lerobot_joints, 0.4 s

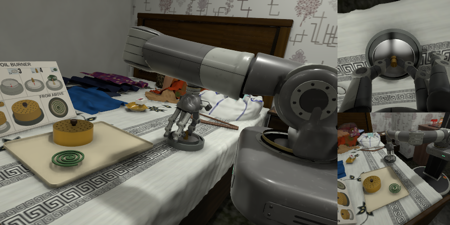R joints 5 83 -81 102 56 97 163, 377 -454 56, 0 0 -100, 47 88 1, 15, tips 0 -20 176, 30 100 175, 0 18 179, -30 94 176. Torso joints 503. Base. Camera 181 500 413, 28 -92 -28, -94 -32 12
{"j1.pos": 4.7, "j2.pos": 83.0, "j3.pos": -81.5, "j4.pos": 101.5, "j5.pos": 55.5, "j6.pos": 96.7, "j7.pos": 163.2, "grip.pos": 10, "thumb_x.pos": 0.0, "thumb_y.pos": -20.3, "thumb_z.pos": 175.5, "index_x.pos": 30.3, "index_y.pos": 100.2, "index_z.pos": 174.5, "middle_x.pos": 0.0, "middle_y.pos": 18.4, "middle_z.pos": 179.0, "ring_x.pos": -30.3, "ring_y.pos": 94.4, "ring_z.pos": 176.3, "t1.pos": 502.6, "forward.pos": 0.0, "left.pos": 0.0, "turn_left.pos": 0.0}

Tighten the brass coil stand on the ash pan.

{"j1.pos": 5.9, "j2.pos": 77.3, "j3.pos": -76.6, "j4.pos": 101.4, "j5.pos": 53.4, "j6.pos": 89.4, "j7.pos": 133.8, "grip.pos": 14, "thumb_x.pos": 0.0, "thumb_y.pos": -23.1, "thumb_z.pos": 175.5, "index_x.pos": 30.3, "index_y.pos": 103.6, "index_z.pos": 172.6, "middle_x.pos": 0.0, "middle_y.pos": 21.1, "middle_z.pos": 178.1, "ring_x.pos": -30.3, "ring_y.pos": 98.8, "ring_z.pos": 174.3, "t1.pos": 502.5, "forward.pos": 0.0, "left.pos": 0.0, "turn_left.pos": 0.0}
